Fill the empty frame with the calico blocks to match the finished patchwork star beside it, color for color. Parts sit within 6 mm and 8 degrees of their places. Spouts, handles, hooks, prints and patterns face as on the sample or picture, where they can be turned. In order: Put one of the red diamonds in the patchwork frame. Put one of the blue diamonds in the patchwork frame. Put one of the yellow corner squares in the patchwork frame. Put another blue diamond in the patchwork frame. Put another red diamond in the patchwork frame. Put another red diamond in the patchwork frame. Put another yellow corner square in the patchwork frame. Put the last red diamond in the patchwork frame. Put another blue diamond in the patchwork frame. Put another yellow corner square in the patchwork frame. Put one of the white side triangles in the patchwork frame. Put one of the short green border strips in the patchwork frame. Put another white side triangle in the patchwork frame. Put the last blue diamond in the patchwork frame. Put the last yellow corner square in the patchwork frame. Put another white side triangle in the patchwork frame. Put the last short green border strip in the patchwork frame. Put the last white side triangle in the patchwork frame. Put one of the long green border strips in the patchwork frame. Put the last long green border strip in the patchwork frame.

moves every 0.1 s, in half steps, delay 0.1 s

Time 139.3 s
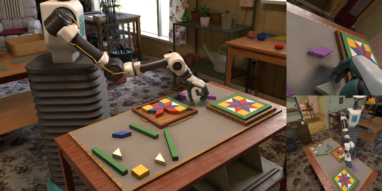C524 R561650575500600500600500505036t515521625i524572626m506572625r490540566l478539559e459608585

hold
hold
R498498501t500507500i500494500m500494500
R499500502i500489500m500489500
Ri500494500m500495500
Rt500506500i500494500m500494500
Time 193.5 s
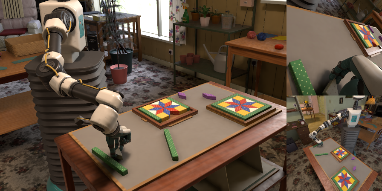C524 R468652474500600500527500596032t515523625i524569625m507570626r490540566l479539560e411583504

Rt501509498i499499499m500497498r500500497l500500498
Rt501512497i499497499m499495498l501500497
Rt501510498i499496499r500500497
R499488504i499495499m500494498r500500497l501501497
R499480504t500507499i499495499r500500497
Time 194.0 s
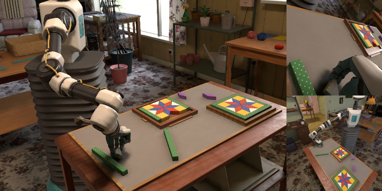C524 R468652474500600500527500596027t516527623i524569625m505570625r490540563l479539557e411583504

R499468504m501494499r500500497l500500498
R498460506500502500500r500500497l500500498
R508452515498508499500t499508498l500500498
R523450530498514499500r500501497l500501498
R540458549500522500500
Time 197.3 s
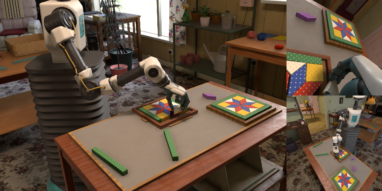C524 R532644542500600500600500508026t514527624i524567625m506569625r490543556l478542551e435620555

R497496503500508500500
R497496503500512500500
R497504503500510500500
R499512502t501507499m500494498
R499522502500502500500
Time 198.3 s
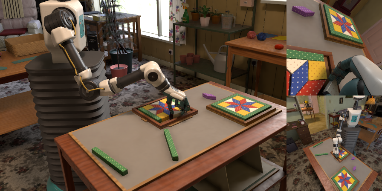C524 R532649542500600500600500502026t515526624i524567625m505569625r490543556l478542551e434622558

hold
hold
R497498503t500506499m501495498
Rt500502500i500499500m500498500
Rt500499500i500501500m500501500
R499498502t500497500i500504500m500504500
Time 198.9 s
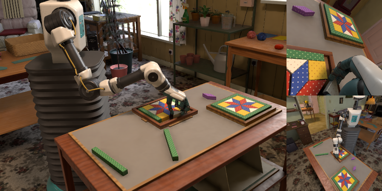C524 R532649542500600500600500502027t515526624i524567625m505569625r490543556l478542551e434622558

Rt500496500i500505500m500505500
Rt500496500
Ri500503500
R499494502i500501500
R499488502t500499500r500498503l500499501
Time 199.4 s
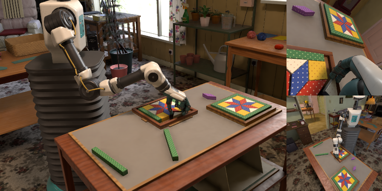C524 R533649542500600500600500502037t515521624i524573625m505574625r490543556l478542551e434622558

R500482500i499501500m501500500r500498506l501498505
R505482497t500499500r500499505l501497505
R517484492r500499503l501498505
R537490480r500500502l500500503
R552494472r500500502l500500503
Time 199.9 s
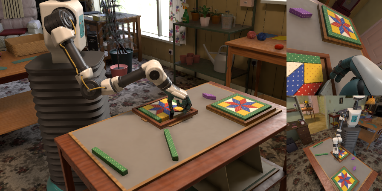C524 R535647540500600500600500502038t515520624i523574625m506574625r490541562l479539556e436621557

R543502475r500500502
R522506488r500500502
R505508497r500500502l500500501
R497506503r500500502
R488504513
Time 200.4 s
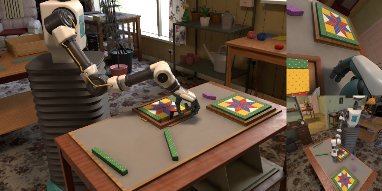C524 R542648536500600500600500502038t515520624i523574625m506574625r490541565l478539559e444616556

R479502521
R477498522
R478498518
R486496512
hold
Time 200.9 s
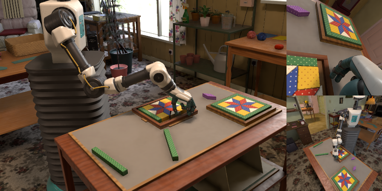C524 R538649540500600500600500502038t514520624i523574625m506574625r490541566l478539559e439619558

R499492502
R500486500t501499500
R501480498
R500478500
R498484501
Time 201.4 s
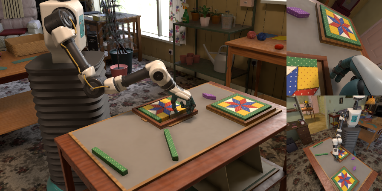C524 R538647540500600500600500502039t515520624i523574625m506574625r490541566l478539559e439619558

hold
hold
hold
R494488486t500502500m500499500
R489478467500498500500t500506499i500497500m500497499r500500499l501500499
R479474444t500501500i500499500m500499500r500500501l501500500
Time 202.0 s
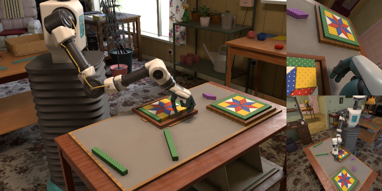C524 R537645538500600500600500502038t515520624i523574625m506574625r490541566l478539559e439619557

R474476427500496500500t500505500i500497500m500497500r500500499l501500499
R467480413500496500500t500500501i500499500m500499500r500500501l500500501
R466484404500496500500t500505499i500497499m500497499r500500499l500500499
R463492399500496500500t500501500i500499500m500499500r500500501l500500501
R463494399500496500500t500499500
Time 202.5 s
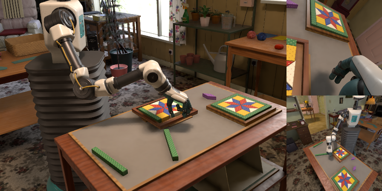C524 R531641518500600500600500505030t515525624i523570625m506570625r490540565l479539559e433613538

R463500399500494500500
R465504400
R469510409500496500500
R471514421
R478516441498498499500
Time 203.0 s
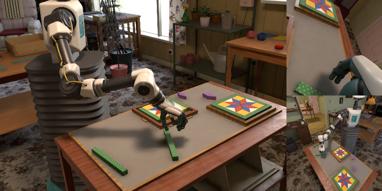C524 R522643494500600500600500509031t515524624i523570625m506570625r490540566l479539560e425603521

R483516458498498499500
R489510480
hold
hold
hold
hold
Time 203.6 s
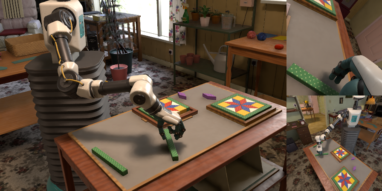C524 R520646486500600500600500510031t515523624i523570625m506570625r490540566l479539560e424600518

hold
R499496504
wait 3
R499510502
R499522502
R499526504
R499518502
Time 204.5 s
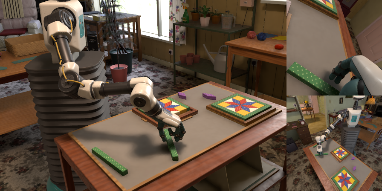C524 R520650486500600500600500510031t515523624i523570625m506570625r490540566l479539560e425601519

R498508501
R498500501
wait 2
R498498501t500510500i500490500m500495500
hold
Rt500504500i500495500m500495500
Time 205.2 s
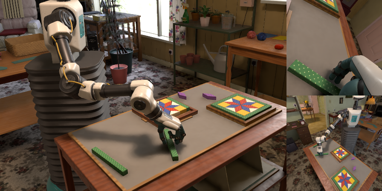C524 R520652486500600500600500510029t515525624i524569625m506569625r490540566l479539560e426601520

Rt500499500m500495500
Rm500495500
Rt500504499i500497499m500500499
Rt501510498i500495499m500500499r500500498l500500498
Rt501514496i499494498m500498498r500500497
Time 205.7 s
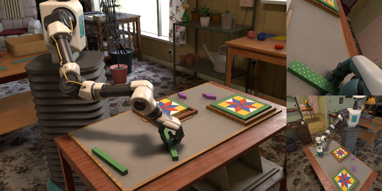C524 R520652486500600500600500510020t515528625i524563625m506563625r490540566l479539560e426602520

R499490504t501512497l501500497
R499482504t501510497i499493498m500495498r500500497
R498468501r500500497l501501497
R497458503
R501450517501508498500r500500497l500500498
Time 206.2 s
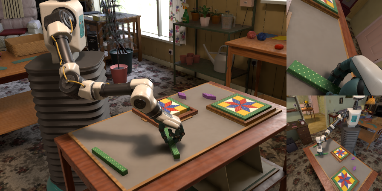C524 R520650486500600500600500510017t515531624i524563625m506564625r490540562l479540556e425601519

R506450535500518500500r500500497l500500498
R510458557500530500500
R513464575500540500500r500501497l500500498
R516474592500550500500
R521480598500556500500
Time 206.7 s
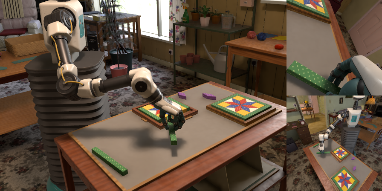C524 R522640496500600500600500492017t515531624i524562625m507564624r491540558l479540553e422604521

R522490602500558500500t502510497r499501499l500501499
R522494602500558500500
R520502602500558500500
R520506600500558500500m499496499r500501499l500501499
R518512593499552502500
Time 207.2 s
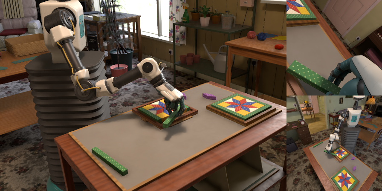C524 R527638520501600500584500446017t515531624i524562625m507564624r490542557l478541552e434619550

R517514582499546502500
R513516562500534500500
R508518544500524500500
R501512523
hold
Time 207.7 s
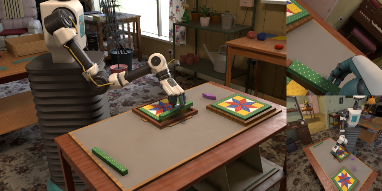C524 R531642538500600500560500420017t515531624i524562625m506563625r490542556l478542551e442620574

R498496501500500500500
hold
R499496502
R499500502498502499500
R499508502498506499500
R498514501
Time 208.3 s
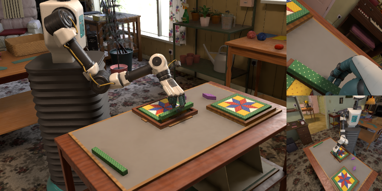C524 R532643539500600500558500419017t515531624i524562625m506563625r490542556l478542551e443620576

R498514499
R498510501
R496504505
R496500507
R497500503
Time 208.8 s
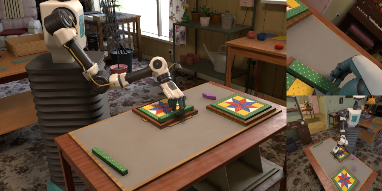C524 R531647539500600500556500417017t515531624i524562625m506563625r490542556l478542551e442621576

hold
hold
R499496502
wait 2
R499496502500502500500t501505499i499496499m500498499
R499498502t499500500i500499500m500499500
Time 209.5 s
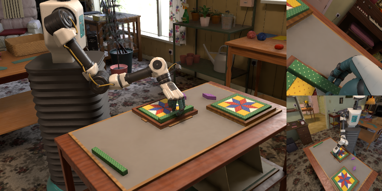C524 R531647539500600500556500417017t515531624i524562625m506563625r490542556l478542551e442621576

Rt500498500i500502500m500502500
R497498503t500496500i500504500m500505500
Rt500496500i500505500
hold
R498492501t500497500
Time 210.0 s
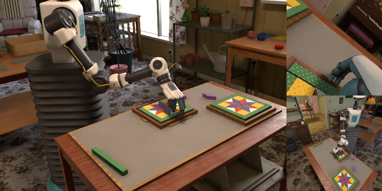C524 R531647539500600500555500417025t515527624i524567625m506568625r490542556l478542551e442621576

R498488501t500497500
R499488502i500501500r500499502l500499501
R498492499m500501500r500497503
R486490490500506500500r500498506l501498505
R474488476500514500500r500499504l501499504
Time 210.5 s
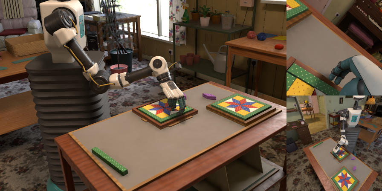C524 R531646539500600500555500417029t515524624i524569625m506569625r490540558l478541552e442620576

R457490456500524500500r500500503
R444494442500532500500r500500502l501498503
R431496430500540500500r500500502l501499503
R425496423500544500500r500500502
R424496419500544500500r500500502
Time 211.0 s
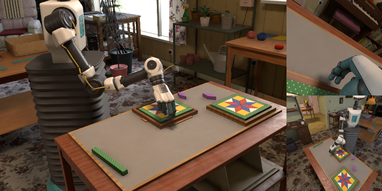C524 R519645526500600500533500406030t515524624i524569625m506569625r490540563l479538558e437622568

R426496420500544500500r500500502l500500501
R424496419499546502500r500500502l500500501
R423496421499546502500l500500501
R421496420500544500500
R421496420500544500500
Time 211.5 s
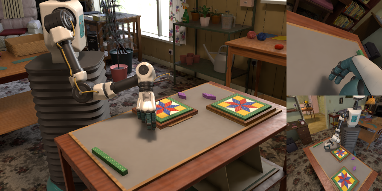C524 R500645505500600500495500400030t515524624i524569625m506569625r490540566l479539559e428622551

R422494418500544500500
R424496419499546502500
R423496421499546502500
R423496421499546502500
R422494418500546500500
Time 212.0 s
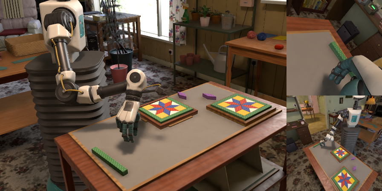C524 R481645485500600500458500409030t515524624i524569625m506569625r490540566l479539559e416614530

R426496420500544500500
R430496427500540500500
R439496438500534500500
R454498453498528499500
R468504468499520502500
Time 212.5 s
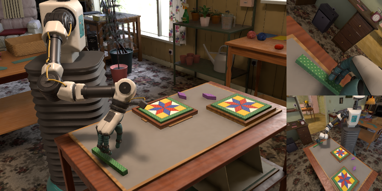C524 R464645467500600500430501429030t515524624i524569625m506569625r490540566l479539559e405598513

R482504484500510500500
R493500496500504500500
hold
hold
R499496502
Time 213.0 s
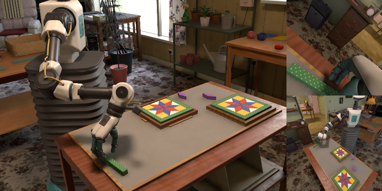C524 R461646464500600500425500434030t515524624i524569625m506569625r490540566l479539559e404595511

hold
hold
R500496500
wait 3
R499510502
R499524502
R499528502
